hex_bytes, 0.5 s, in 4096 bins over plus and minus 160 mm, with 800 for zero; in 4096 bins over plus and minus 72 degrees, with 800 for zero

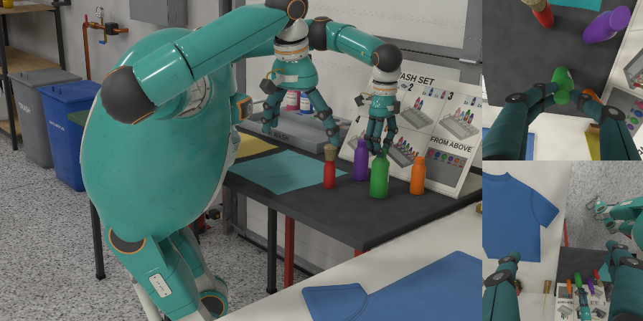R 108 353 1136, 14 98 16, -75 0 66, 126, tips 0 -75 146, 12 74 147, -12 74 147. L 355 538 1562, 1 100 0, 71 0 70, 17, tips 0 18 145, 12 -14 146, -12 -17 146. Base. Camera 1468, 0 34 94, 100 1 0

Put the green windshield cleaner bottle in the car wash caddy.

8008008008008008000008008008008008008008008008007FD8046B2800800800FDD8007A97D38008577DF80085E7DF800800800
